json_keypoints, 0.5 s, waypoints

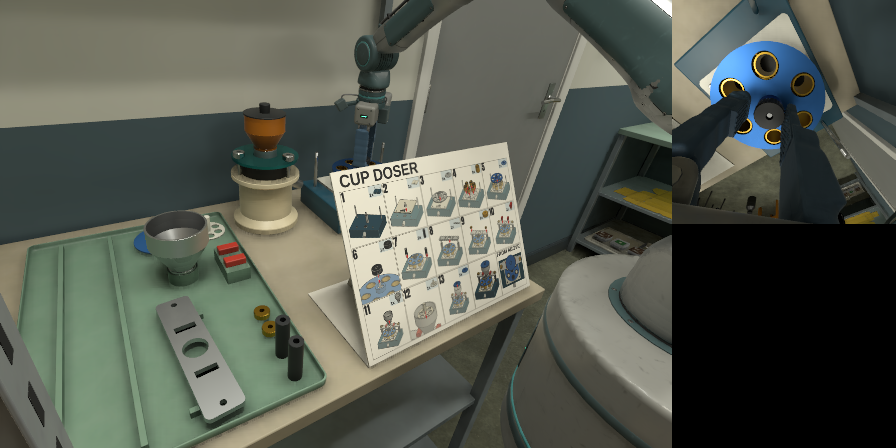R 726 -31 142, 5 -5 -100, 64 -77 7, 42. Base. Camera -4 557 483, 70 -50 -50, -54 -84 8
{"arm": {"points": [720.0, -24.6, 261.9, 706.3, -7.3, 140.0, 745.6, -54.6, 144.5]}, "base": [0.0, 0.0, 0.000]}

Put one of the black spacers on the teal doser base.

{"arm": {"points": [711.2, -1.9, 330.4, 700.8, 11.2, 208.9, 733.2, -27.7, 212.6]}}
